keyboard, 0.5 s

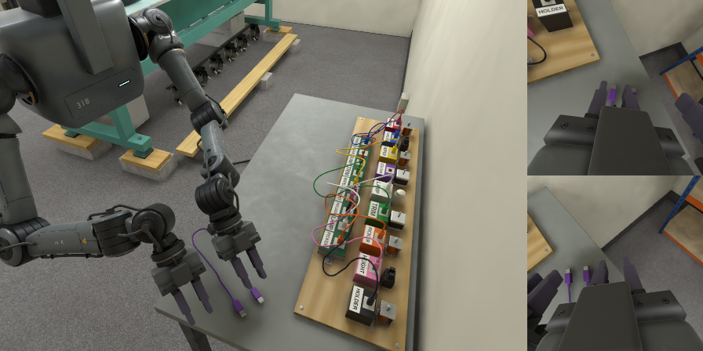R -136 647 262, 41 71 -57, -81 0 -58, 30. L -23 657 344, 42 71 -57, -81 0 -59, 30. Base. Camera 734, 0 69 72, 100 0 0

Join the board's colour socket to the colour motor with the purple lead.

L> f19 s1
